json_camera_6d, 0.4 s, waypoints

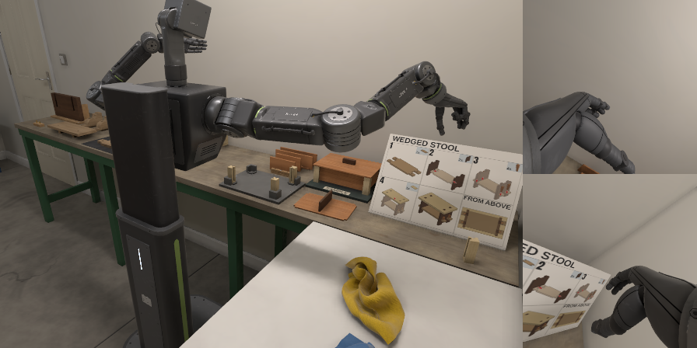R 564 -136 1017, 26 93 26, 94 -30 15, 53, tips 12 6 105, 19 72 106, 5 72 105, -9 34 55, -18 33 50. L -254 -547 1436, 98 16 -14, -19 37 -91, 81, tips 13 10 103, 18 -89 104, 3 -89 105, -11 -90 102, -24 -88 86. Base. Camera 617, 0 -92 -39
{"right": {"position": [0.564, -0.136, 1.017], "rotation": [-0.221, -0.204, 0.954, 0.941, -0.302, 0.153], "gripper": 0.053, "thumb": [0.012, 0.006, 0.105], "index": [0.019, 0.072, 0.106], "middle": [0.005, 0.072, 0.105], "ring": [-0.009, 0.034, 0.055], "little": [-0.018, 0.033, 0.050]}, "left": {"position": [-0.254, -0.547, 1.436], "rotation": [0.092, -0.914, -0.395, -0.189, 0.373, -0.908], "gripper": 0.081, "thumb": [0.013, 0.010, 0.103], "index": [0.018, -0.089, 0.104], "middle": [0.003, -0.089, 0.105], "ring": [-0.011, -0.090, 0.102], "little": [-0.024, -0.088, 0.086]}, "base": [0.000, 0.000, 0.000]}

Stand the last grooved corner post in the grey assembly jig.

{"right": {"position": [0.604, -0.040, 0.919], "rotation": [0.103, -0.158, 0.982, 0.981, -0.145, -0.126], "gripper": 0.053, "thumb": [0.013, 0.006, 0.105], "index": [0.019, 0.072, 0.106], "middle": [0.005, 0.072, 0.105], "ring": [-0.009, 0.034, 0.054], "little": [-0.017, 0.033, 0.050]}, "left": {"position": [-0.254, -0.547, 1.435], "rotation": [0.091, -0.914, -0.395, -0.189, 0.374, -0.908], "gripper": 0.081, "thumb": [0.013, 0.010, 0.103], "index": [0.018, -0.089, 0.104], "middle": [0.003, -0.089, 0.105], "ring": [-0.011, -0.090, 0.102], "little": [-0.024, -0.088, 0.086]}, "base": [0.000, 0.000, 0.000]}
